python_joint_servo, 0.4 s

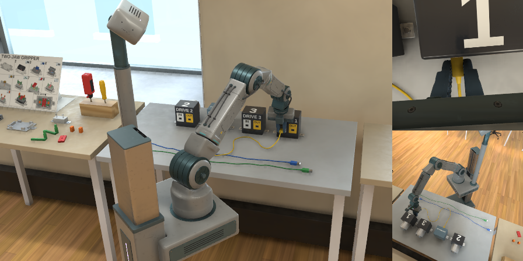R joints -12 47 12 80 -3 37 -18, 686 241 904, 24 20 -95, 63 -78 -1, 15. Torso joints 503. Base. Camera -621 -1200 1917, 45 76 -46, 84 -53 -5
arm.servo_j([-0.201, 0.817, 0.210, 1.389, -0.059, 0.652, -0.310])
arm.gripper.move(0.015)
torso.move(0.503)
base.move(0.000, 0.000, 0.000)

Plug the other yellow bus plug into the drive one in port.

arm.servo_j([-0.206, 0.833, 0.212, 1.362, -0.058, 0.643, -0.309])
arm.gripper.move(0.000)
